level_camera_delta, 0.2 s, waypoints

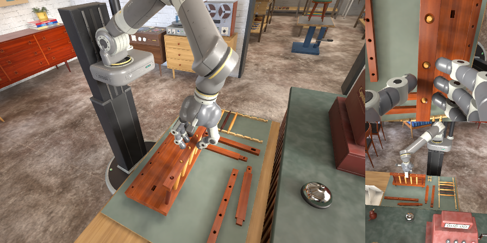R 14 439 435, -18 98 9, -89 -20 42, 24, tips 0 -26 176, 30 22 178, 0 22 178, -30 21 178. Base. Camera 1500, -3 64 77, 100 5 0

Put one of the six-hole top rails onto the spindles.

R500490500500500500514t500493500i500508500m500508500r500509500 B500500500
